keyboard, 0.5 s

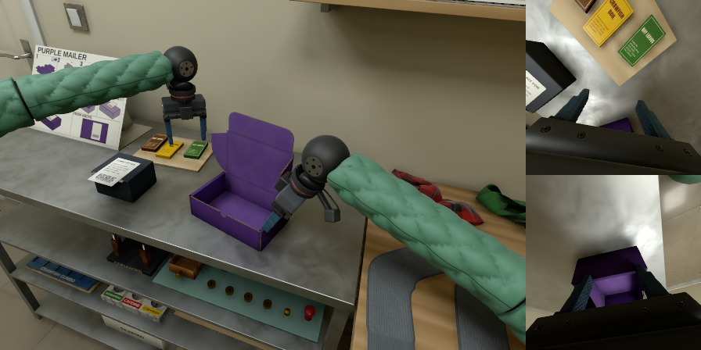R 56 487 535, -35 91 23, -55 0 -83, 75. L -200 440 804, 0 100 0, 93 0 36, 83. Base. Camera 563, 3 57 82, 100 -5 0

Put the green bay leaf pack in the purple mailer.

L> d1 f1 w61 e12
